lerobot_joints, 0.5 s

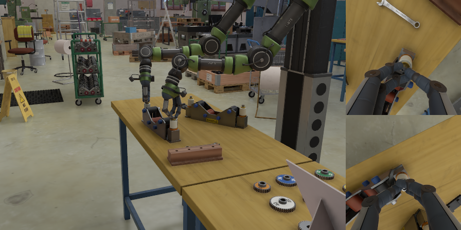R joints 12 30 59 34 -85 96, 650 -296 124, -4 -9 -99, -33 -94 10, 0, tips 0 -10 145, 12 -6 140, -12 10 147. L joints -25 26 66 -26 -70 -126, 616 7 124, -10 -5 -99, 91 41 -11, 0, tips 0 11 144, 12 -9 146, -12 7 140. Torso joints 839. Base. Camera 1147 1385 595, -34 -89 -30, -93 36 0
{"right_j1.pos": 12.3, "right_j2.pos": 30.4, "right_j3.pos": 58.9, "right_j4.pos": 34.0, "right_j5.pos": -85.4, "right_j6.pos": 95.6, "right_grip.pos": 0, "right_thumb_x.pos": 0.0, "right_thumb_y.pos": -10.2, "right_thumb_z.pos": 144.5, "right_index_x.pos": 11.5, "right_index_y.pos": -6.2, "right_index_z.pos": 139.7, "right_middle_x.pos": -11.5, "right_middle_y.pos": 10.4, "right_middle_z.pos": 146.8, "left_j1.pos": -25.3, "left_j2.pos": 26.2, "left_j3.pos": 65.8, "left_j4.pos": -26.4, "left_j5.pos": -70.4, "left_j6.pos": -126.4, "left_grip.pos": 0, "left_thumb_x.pos": 0.0, "left_thumb_y.pos": 11.1, "left_thumb_z.pos": 143.6, "left_index_x.pos": 11.5, "left_index_y.pos": -8.8, "left_index_z.pos": 146.1, "left_middle_x.pos": -11.5, "left_middle_y.pos": 7.0, "left_middle_z.pos": 139.7, "t1.pos": 839.1, "forward.pos": 0.0, "left.pos": 0.0, "turn_left.pos": 0.0}

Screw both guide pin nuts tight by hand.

{"right_j1.pos": 12.3, "right_j2.pos": 30.4, "right_j3.pos": 59.2, "right_j4.pos": 33.6, "right_j5.pos": -85.3, "right_j6.pos": 95.7, "right_grip.pos": 3, "right_thumb_x.pos": 0.0, "right_thumb_y.pos": -15.0, "right_thumb_z.pos": 145.3, "right_index_x.pos": 11.5, "right_index_y.pos": -1.3, "right_index_z.pos": 140.4, "right_middle_x.pos": -11.5, "right_middle_y.pos": 15.7, "right_middle_z.pos": 147.3, "left_j1.pos": -25.2, "left_j2.pos": 26.2, "left_j3.pos": 65.6, "left_j4.pos": -25.9, "left_j5.pos": -70.5, "left_j6.pos": -126.5, "left_grip.pos": 2, "left_thumb_x.pos": 0.0, "left_thumb_y.pos": 15.8, "left_thumb_z.pos": 144.1, "left_index_x.pos": 11.5, "left_index_y.pos": -14.1, "left_index_z.pos": 146.7, "left_middle_x.pos": -11.5, "left_middle_y.pos": 2.4, "left_middle_z.pos": 140.3, "t1.pos": 839.1, "forward.pos": -0.1, "left.pos": -0.1, "turn_left.pos": 0.0}
